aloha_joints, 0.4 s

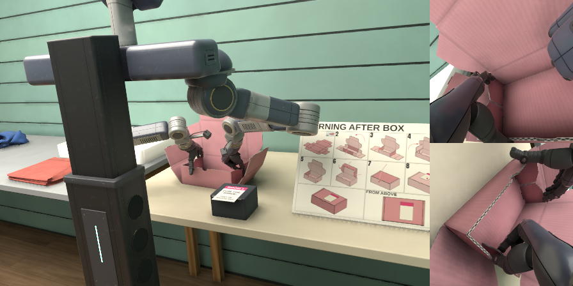R joints 35 69 -102 93 46 -54 -19, 518 -87 47, 43 -37 -82, 22 93 -30, 0, tips 18 37 125, 17 48 125, 7 45 63, -10 42 56, -22 42 51. L joints 36 48 -94 104 6 -89 79, 483 95 62, 10 2 -99, -97 -24 -10, 96, tips 16 31 109, 21 -130 107, 4 -130 108, -12 -131 104, -31 -125 84. Torso joints 568. Base. Camera -767 -640 532, 86 44 -25, 43 -90 -8
[0.626, 0.832, -1.637, 1.817, 0.101, -1.549, 1.377, 1.00, 0.016, 0.031, 0.109, 0.021, -0.130, 0.107, 0.004, -0.130, 0.108, -0.012, -0.131, 0.104, -0.031, -0.125, 0.084, 0.616, 1.200, -1.782, 1.632, 0.802, -0.941, -0.339, 0.00, 0.018, 0.037, 0.125, 0.017, 0.048, 0.125, 0.007, 0.045, 0.063, -0.010, 0.042, 0.056, -0.022, 0.042, 0.051, 0.568, 0.000, 0.000, 0.000]

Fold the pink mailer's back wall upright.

[0.605, 0.831, -1.599, 1.773, 0.156, -1.550, 1.355, 1.00, 0.016, 0.033, 0.108, 0.021, -0.130, 0.106, 0.004, -0.130, 0.108, -0.012, -0.131, 0.104, -0.030, -0.125, 0.083, 0.608, 1.193, -1.793, 1.598, 0.813, -0.931, -0.355, 0.00, 0.018, 0.063, 0.114, 0.022, 0.026, 0.113, 0.007, 0.045, 0.063, -0.010, 0.042, 0.056, -0.021, 0.041, 0.052, 0.567, 0.000, 0.000, 0.000]
